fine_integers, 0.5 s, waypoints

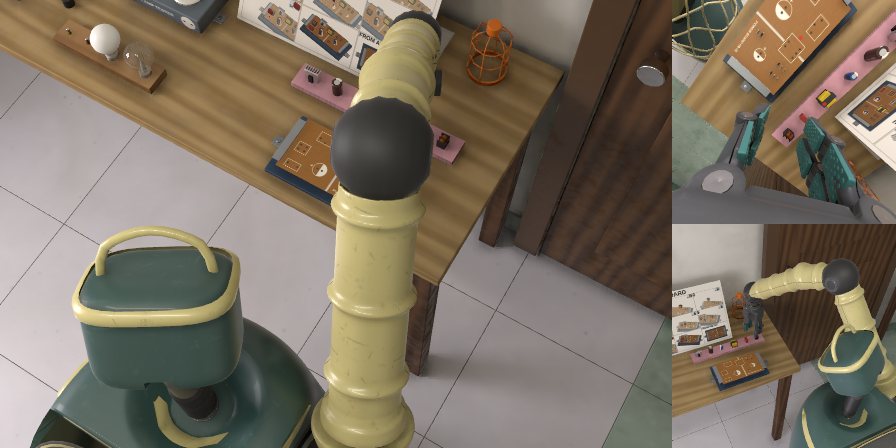R 696 44 958, -1 -1 -100, 90 44 -1, 47. Camera -65 -340 2360, 33 25 -91, 52 -85 -5
69596,4411,95754,-16625,-26590,155,4702

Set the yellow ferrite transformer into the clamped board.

74178,12273,87665,-22248,-22184,118,4703
